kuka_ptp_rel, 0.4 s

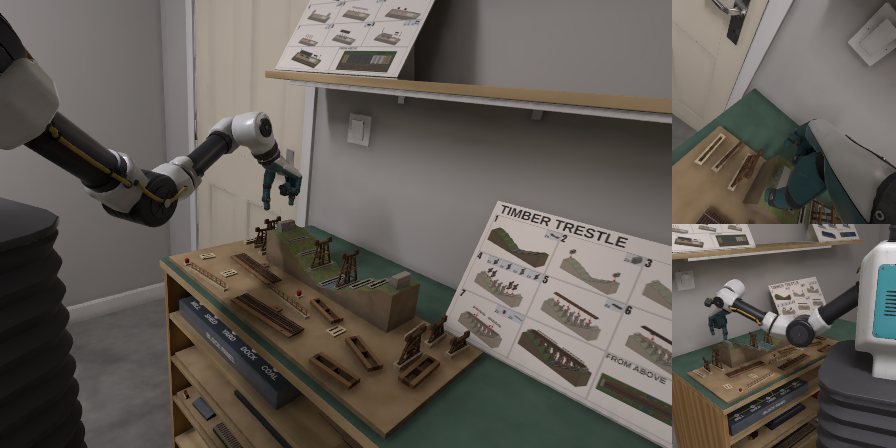R joints 45 -5 69 -17 -79 21, 656 -229 161, 0 0 -100, 93 -36 0, 45, tips 15 6 124, 15 88 126, 6 44 74, -10 40 66, -21 39 60. Torso joints 410. Base. Camera -255 -702 462, 90 30 -32, 35 -93 9

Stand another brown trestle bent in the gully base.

PTP_REL {A1 0.19, A2 -1.37, A3 -4.36, A4 -1.57, A5 3.77, A6 1.63}
GRIP(45.6)
